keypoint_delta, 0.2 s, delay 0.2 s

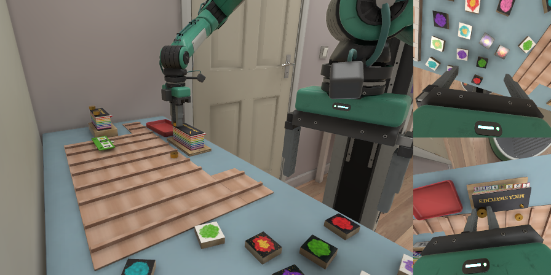R -101 232 788, -1 100 1, 59 1 -81, 22. L 169 167 283, 0 100 0, -71 0 70, 110. Base. Camera 304, 0 34 94, 100 0 0

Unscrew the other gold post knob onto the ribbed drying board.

R500500500486500465512500533 L500500500500500500500500500 B500500500
